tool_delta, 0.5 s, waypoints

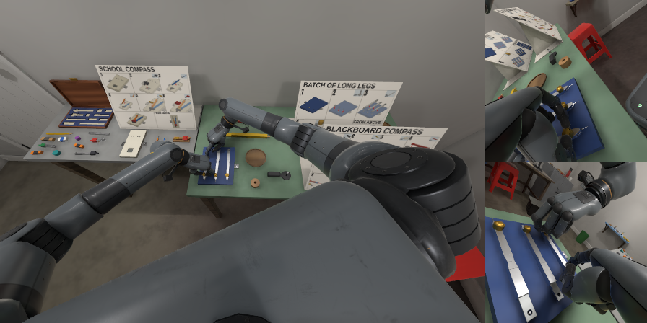R -126 676 442, -12 99 -8, -84 -14 -52, 0, tips 35 77 94, 30 110 121, 6 40 65, -13 38 59. L -172 673 302, -1 100 0, -99 -1 -14, 2, tips 17 -32 107, 25 -57 109, 6 -45 64, -14 -43 57. Base. Head -24 61. Camera 697, 0 88 48, 100 0 0

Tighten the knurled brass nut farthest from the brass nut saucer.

R500499502501500500500t500500500i501498501m500499500r500500500 L501497500501500575498t501493498i499507496r500500501 B500500500
